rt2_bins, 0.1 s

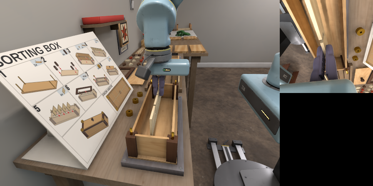R 493 188 101, 1 1 -100, 100 0 1, 4. Base. Camera 443 574 297, 23 -86 -46, -97 -22 -7

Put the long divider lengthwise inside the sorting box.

0 128 128 122 128 128 128 255 128 128 128
